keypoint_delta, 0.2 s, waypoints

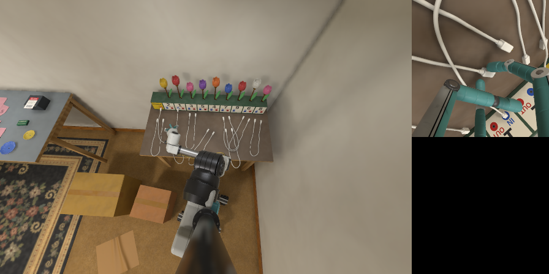R -283 1128 564, -24 77 59, -30 -64 71, 46, tips 0 54 154, 15 9 199, -15 9 200. Base. Head -72 66. Camera 1991, 0 91 40, 100 0 0

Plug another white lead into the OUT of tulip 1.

R501506500t500499499i500500500m500500500 B500500500
